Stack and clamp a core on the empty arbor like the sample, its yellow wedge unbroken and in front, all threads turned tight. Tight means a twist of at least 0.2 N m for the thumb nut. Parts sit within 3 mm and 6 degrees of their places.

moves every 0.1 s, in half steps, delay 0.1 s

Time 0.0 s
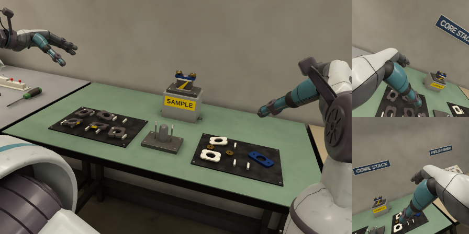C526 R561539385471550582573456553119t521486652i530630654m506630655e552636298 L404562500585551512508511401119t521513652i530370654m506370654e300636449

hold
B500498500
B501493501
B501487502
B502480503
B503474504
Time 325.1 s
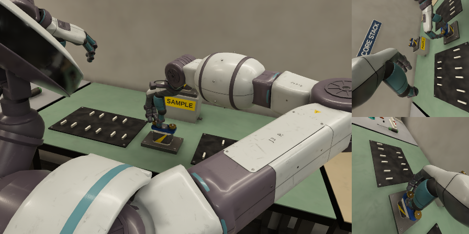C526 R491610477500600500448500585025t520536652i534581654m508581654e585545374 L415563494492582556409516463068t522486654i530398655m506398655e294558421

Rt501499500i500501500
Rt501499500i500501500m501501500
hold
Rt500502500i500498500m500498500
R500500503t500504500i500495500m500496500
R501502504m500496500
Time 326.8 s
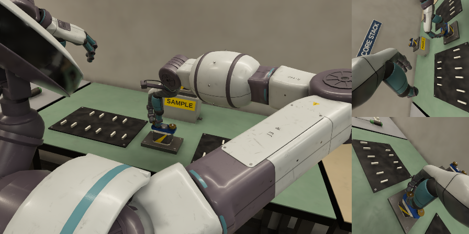C526 R491610477499600500475500597016t519540652i534575654m509578654e583540375 L415563494492582556409516463068t522486654i530398655m506398655e294558421

R501498502499566498500t507524492i498490497m499487495
R501498502499564498500t508526491e457464536
R501498502500560497500i498489496
R502496499500556497500
R502496499500546497500t509526491
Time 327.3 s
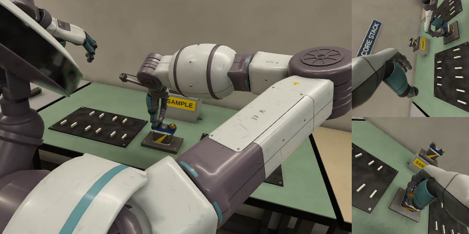C526 R490610477499600500531500595015t518540652i534574654m509577654e573533383 L415563494492582556409516463068t522486654i530398655m506398655e294558421

R502498499500526497500
hold
hold
hold
Rt507517495i498493498m500491497
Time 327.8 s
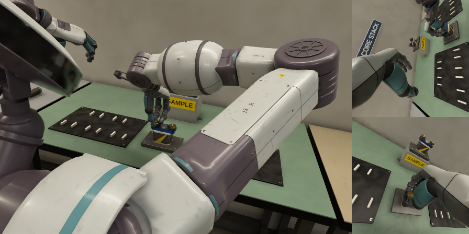C526 R490610477500600500550500586015t517541652i534574654m509578654e569531387 L415563494492582556409516463068t522486654i530398655m506398655e294558421

R503496500498500501500t502504499i499498499m500498499
Rt500499500i500501500m500501500e499490496
R504494499500492500500
R502494499500458500500i500501500m500501500
R500498497498424501500t500500499e557532450
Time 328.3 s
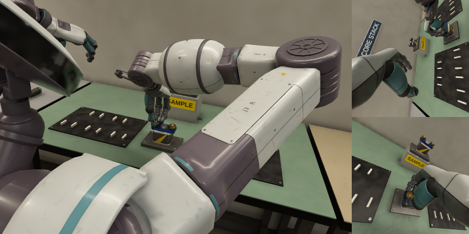C526 R491609477500600500546500589019t517538652i535576654m509579654e569530387 L415563494492582556409516463068t522486654i530398655m506398655e294558421

R503502498498410501500t500498500i500503500m500504500
R502502499500412503500t500497500e554544452
R500502500500418503500t500498500m500502500
R497502500500424503500e531538475
R498502501501430504500t502499500i500501500m500499500
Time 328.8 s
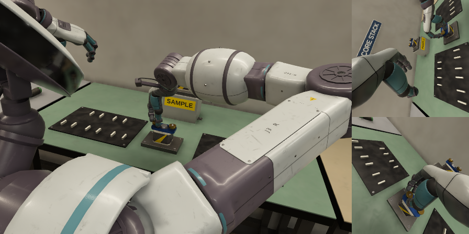C526 R491609477501600500473501596025t517536652i535579654m509582654e581539376 L415563494492582556409516463068t522486654i530398655m506398655e294558421

R498502501501450504500t503499501i499502500
R500502500500476503500t503499501
R500500500t502499501i499502501
hold
Rt501500500
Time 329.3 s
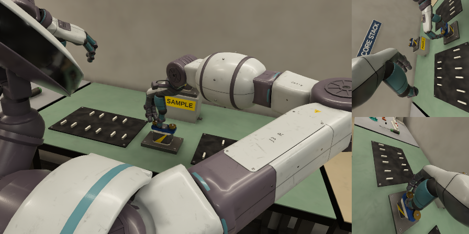C526 R491610477500600500446500584027t520534653i534581654m509581654e585545374 L415563494492582556409516463068t522486654i530398655m506398655e294558421

Rt501500500
Rt501503500i500497500m500498500
R501502502t501505500i500494500m500495500
R502502503i500494500
Rt500499500i500494500m500495500
Rt500501500i500498500m500499500
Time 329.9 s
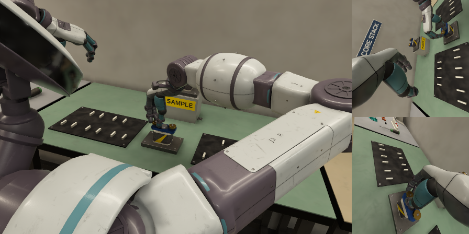C526 R491610477500600500446500584020t522537653i534576655m509577655e585545374 L415563494492582556409516463068t522486654i530398655m506398655e294558421

Rt501513497i499494498m500495498
R502502499500502500500t502524493i498489496m499491496
Rt503530489i498487494m499488494
R501500502500508500500t502527490i498487495
R501500502500528500500i497486495m500487495e493474498
R500500500500550500500t502527490i497485495
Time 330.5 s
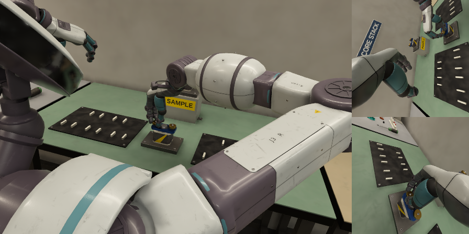C526 R491610477500600500451500587015t522540653i534575654m508576654e585545374 L415563494492582556409516463068t522486654i530398655m506398655e294558421

R500498500502562499500
R500500500502566499500e475464517
R500500500502566499500t508525492i497488496
R503498500499566498500t510523493i497490497e460464534
R503498500499564498500t512522493i497491497m498486494
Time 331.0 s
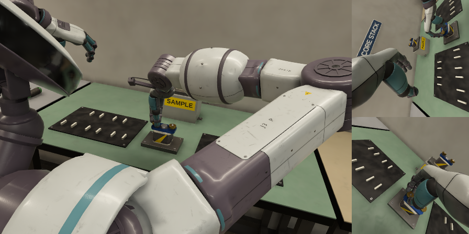C526 R490610477499600500504500600015t515541652i534573654m510578655e579536377 L415563494492582556409516463068t522486654i530398655m506398655e294558421

R503498500500562497500t513521494m498487494e454468539
R500498497500556497500t513520494m499489495e460484539
R499498498500546497500m500491496e474512538
R499500498499526498500t512519494m500492497
Rt511520494
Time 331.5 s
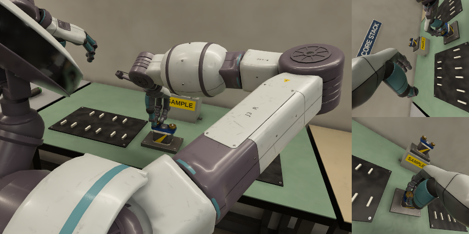C526 R491610477500600501549500587015t517540653i534575655m509576654e571533386 L415563494492582556409516463068t522486654i530398655m506398655e294558421

Ri498488496
hold
Rt508514497i498492498m499493498
Rt502503499i499498499m500498499
Rt500499500i499501500m500501500
hold
R499500498t501499500i499501500m500501500
Ri500501500m500501500
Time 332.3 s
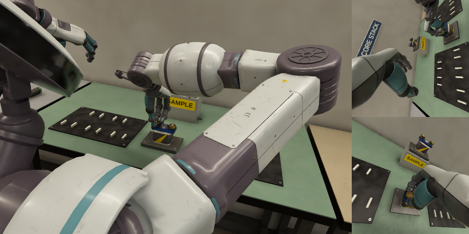C526 R491610477500600500550500586020t517538653i534578655m510578654e570534387 L415563494492582556409516463068t522486654i530398655m506398655e294558421

Rt501496500i500503500m500504500
Rt502494500i500507499m500507499
Rt503495500i499508499m499506500
Ri499504499m499503500
hold
Ri500498500m500499500
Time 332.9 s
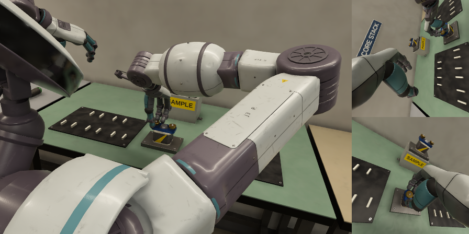C526 R491610477500600500551500586033t520532653i533585654m509585654e570534388 L415563494492582556409516463068t522486654i530398655m506398655e294558421

R500498500
R500496500t501500500
R500496500500488500500
R500500500500452500500
R502502499498420501500e557532447
R504500499500412503500
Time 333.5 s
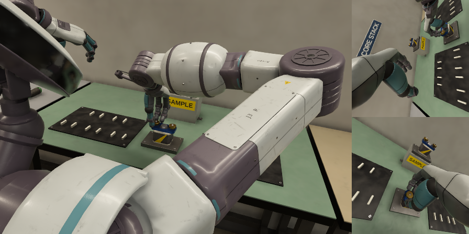C526 R490609477500600500538500593031t521532653i534584654m509584654e573535385 L414563494492582556409516463068t522486654i530398655m506398655e294558421

R503500500500414503500e547526450
R501502502500420503500e534524463
R500498503501426504500
R501502502501434504500e522538485
R503504500504456505500
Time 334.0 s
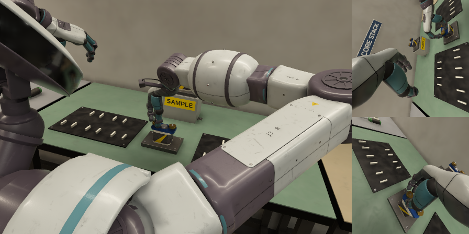C526 R491609477501600500465501593031t521532653i534584654m509584654e583542375 L415563494492582556409516463068t522486654i530398655m506398655e294558421

R503504500508482507500
hold
hold
hold
hold
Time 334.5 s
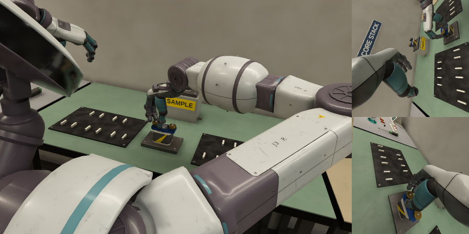C526 R491610477498600504447496585031t521532653i534584654m509584654e586547372 L415562494492582556409516463068t522486654i530398655m506398655e294558421

hold
hold
R501500502t500501500i500498500m500497500
R501502504t500505500i500495500m500494500
Rt500508500i500491500m500491500
R501502502t500510500i500491500m500495500
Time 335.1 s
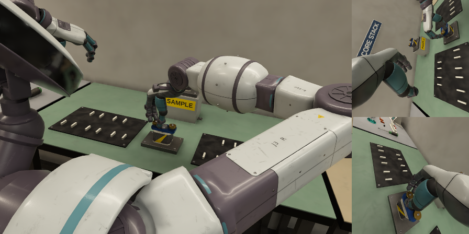C526 R491610477498600503447496585026t522534653i534580654m509580654e586547373 L415562494492582556409516463068t522486654i530398655m506398655e294558421

Rt500508500i500496500m500495500
Rt500503499m500498499
Rt501513496i499494498m499492497
R501504502501502502500t502524491i498488495m499488494
R500502500501514502500t502527490i498487495m499487494
R500502500500528500500t502528490i498486495m499487494
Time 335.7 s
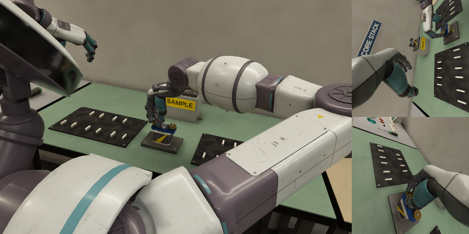C526 R491610477497600503448496585017t522538653i534575654m509575654e586547373 L415563494492582556409516463068t522486654i530398655m506398655e294558421

R498502501502536499500e488470504
R498502501502538499500
R498502501502538499500t506527491
R498500501500538500500
R498500501502538499500t509526491i497489496
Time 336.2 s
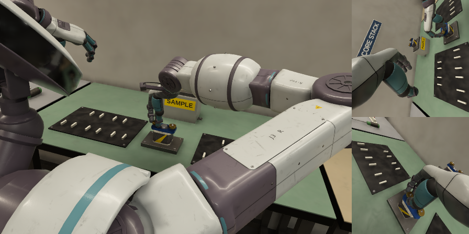C526 R491610477498600504475496597015t517539652i535573654m508575654e584542374 L415562494492582556409516463068t522486654i530398655m506398655e294558421

R498500501502538499500e479478519
R498500501502538499500t511524492i497491497m500487495
R500500503502538499500
R500500503500538500500t512524492
R500500503499540498500t513523492i498493497e470478529
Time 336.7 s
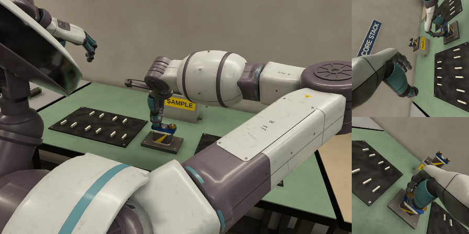C526 R490610477500600505508495600014t516539652i534571653m508576655e579538378 L415562494492582556409516463068t522486654i530398655m506398655e294558421

R500500503499540498500t513523493
R500500503499538498500t513522493
R501500502500538500500e468480528
R501500502500536500500
R500500500500524497500
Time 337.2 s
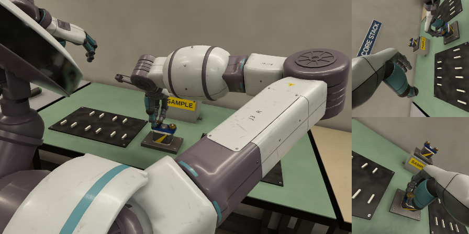C526 R490610477501600504540496591015t517539652i534571653m508576655e572534385 L415562494492582556409516463068t522486654i530398655m506398655e294558421

Rt514523493i497493498
hold
hold
R503500498498502501500t500519493m500485493
hold
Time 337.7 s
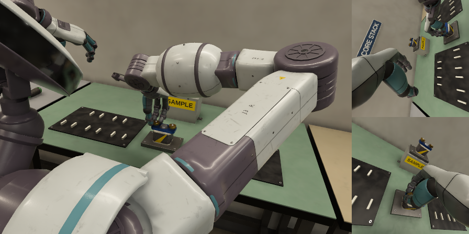C526 R490610478502600504549495587011t529542652i533570653m508576655e569532388 L415563494492582556409516463068t522486654i530398655m506398655e294558421

Rt497517494
Ri499495498m499486494
Rt497513496i499496499m499489496
Rt499505499i500499500m500496499
R503500498t501500500i500501500m501500500
Rt501500500m501500500
Rt500500499i499501499m500500499
Rt500500499m500501499
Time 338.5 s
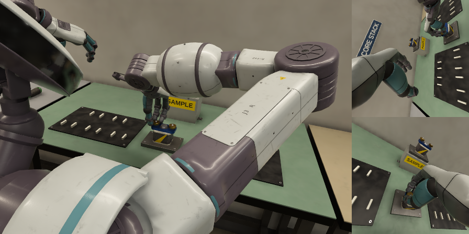C526 R490610478502600504550496586015t530540653i534573654m509578655e569532388 L415563494492582556409516463068t522486654i530398655m506398655e294558421

Rt499498500i499502500m500503500
Rt497493500i500508500m500507499
Rt493491501i500511501m500506500
Rt493493501i501510501m500503500
Rt495498501i501504501
Rt498501500i501500500
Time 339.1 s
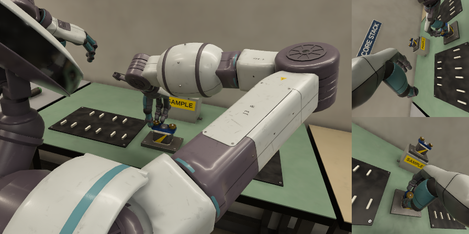C526 R490610477502600504550496586033t524531653i533584654m509585655e569533388 L415563494492582556409516463068t522486654i530398655m506398655e294558421

hold
Rt499501500i500499500
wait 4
R500498500
R500496500500494500500
R500496500499460498500
R500498500498426497500e554526449
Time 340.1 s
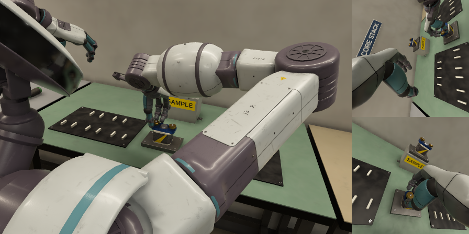C526 R490610478502600504549496587032t521532653i534584655m509584655e569533388 L415563494492582556409516463068t522486654i530398655m506398655e294558421

R504500499498412497500e558528441
R503500498497412500500e546516446
R500500500498420501500
R500498503498428501500e529520469
R501502502498432501500
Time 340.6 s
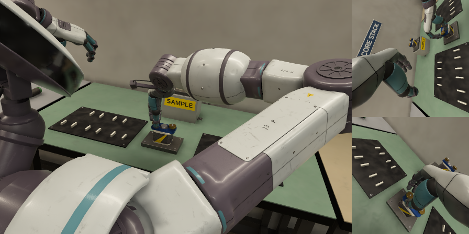C526 R490609477503600503480497598032t521532653i534584655m509584655e581538376 L415562494492582557409516463068t522486654i530398655m506398655e294558421

R504502502498450504500
R508504501499476508500
R508502501499494508500
R504502499499500506500
hold
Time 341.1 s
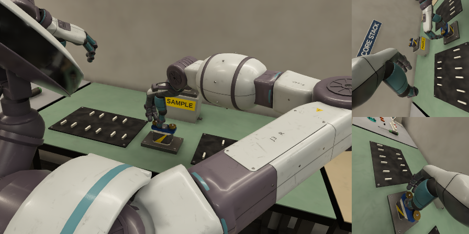C526 R491610478499600503447497585031t523533653i534584655m509584655e585544373 L415563494492582556409516463068t522486654i530398655m506398655e294558421

hold
Rm500499500
R503502500t499504500i500496500m500496500
R502504499t499507500i500492500m500492500
Rt499510500i500490500
Rt499506500i500494500m500494500
